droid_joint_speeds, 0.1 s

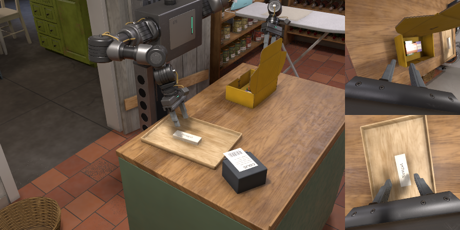R joints 124 70 -124 109 -67 1 -63, 511 -482 98, 33 7 -94, 19 -98 0, 60. L joints 121 52 -113 114 -47 20 -38, 529 223 186, 21 -53 -82, -38 -82 44, 36. Torso joints 684. Base. Camera 1315 -1429 920, -56 63 -54, 76 65 -4

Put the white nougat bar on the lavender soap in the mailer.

[-0.41, -0.08, -0.05, -0.17, 0.39, -0.18, -0.10, 0.45, -0.01, -0.02, 0.00, -0.02, 0.00, 0.01, 0.00, 0.67, -0.001, 0.000, 0.000, 0.00]
